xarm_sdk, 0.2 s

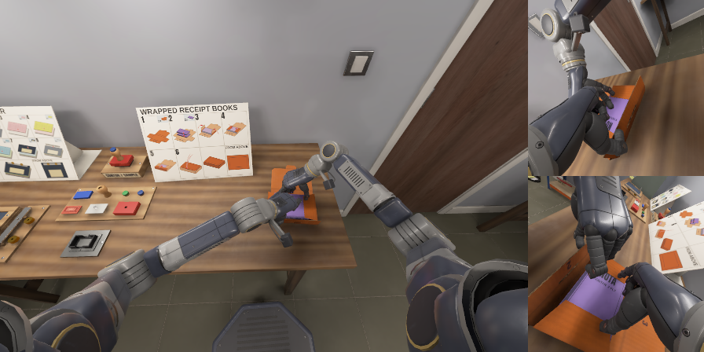R 508 -141 35, -10 0 -100, 11 99 -1, 65, tips 14 -6 123, 16 103 124, 6 44 74, -10 40 66, -22 40 59. L 421 -110 56, 13 -15 -98, -62 76 -20, 27, tips 16 -18 106, 16 -77 108, 6 -44 74, -10 -40 66, -21 -39 60. Base. Head -4 50. Camera 110 -6 651, 64 -5 -77, -7 -100 0
right.set_servo_cartesian([507.7, -140.9, 35.0, -179.3, -5.5, 173.9])
right.set_gripper_position(575)
right.move_thumb(14.1, -6.4, 123.0)
right.move_index(15.7, 103.4, 124.4)
right.move_middle(6.1, 43.6, 74.3)
right.move_ring(-9.8, 40.0, 65.9)
right.move_little(-21.7, 39.5, 59.4)
left.set_servo_cartesian([420.7, -109.7, 56.1, -168.6, 0.2, -141.0])
left.set_gripper_position(242)
left.move_thumb(15.7, -17.8, 106.3)
left.move_index(16.1, -76.6, 107.5)
left.move_middle(6.0, -43.6, 74.1)
left.move_ring(-9.8, -40.1, 65.9)
left.move_little(-21.5, -38.9, 59.6)
base.move(0.0, 0.0, 0.0)
head.move(-4.0, 50.0)

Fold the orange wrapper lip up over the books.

right.set_servo_cartesian([506.4, -141.4, 29.9, -179.9, -6.0, 173.7])
right.set_gripper_position(551)
right.move_thumb(17.5, -4.6, 123.4)
right.move_index(14.7, 100.7, 125.5)
right.move_middle(6.2, 43.6, 74.1)
right.move_ring(-9.9, 40.0, 65.3)
right.move_little(-21.4, 39.5, 59.1)
left.set_servo_cartesian([423.1, -113.8, 59.4, -166.6, 1.8, -146.0])
left.set_gripper_position(457)
left.move_thumb(12.3, 3.2, 122.8)
left.move_index(15.0, -96.7, 125.4)
left.move_middle(6.0, -43.6, 74.3)
left.move_ring(-9.9, -40.0, 65.7)
left.move_little(-21.2, -38.9, 59.7)
